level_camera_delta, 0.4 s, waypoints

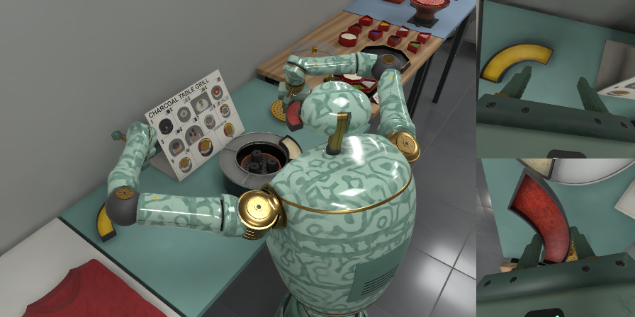R 207 942 1318, 5 98 20, -98 1 19, 50. L -343 983 1029, -30 92 26, 65 0 76, 81. Base. Camera 1130, 0 67 74, 100 0 0

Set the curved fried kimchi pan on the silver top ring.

R380489392499471500490 L500500500 B500500500
